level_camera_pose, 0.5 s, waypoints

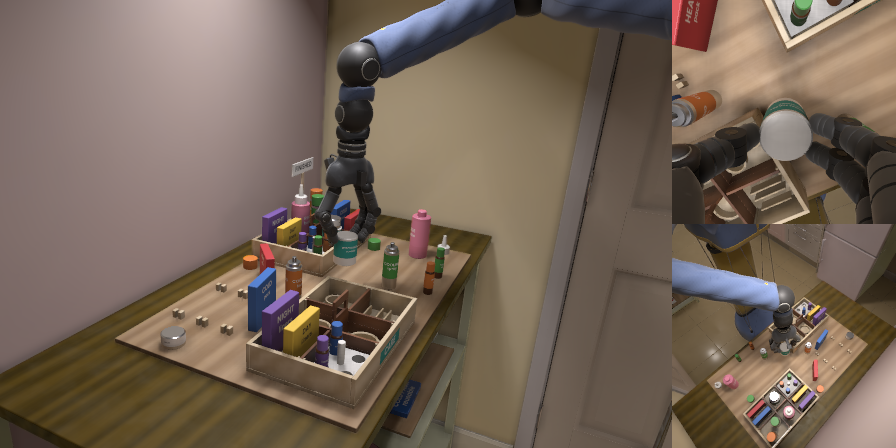R 43 412 1100, -1 100 1, 84 0 55, 43, tips 0 -33 176, 15 33 178, -15 32 178. Base. Camera 568, 2 34 94, 100 -5 0
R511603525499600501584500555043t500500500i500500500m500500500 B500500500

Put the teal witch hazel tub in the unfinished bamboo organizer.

R517590480499600502552499586029t500510497i500493498m500492498
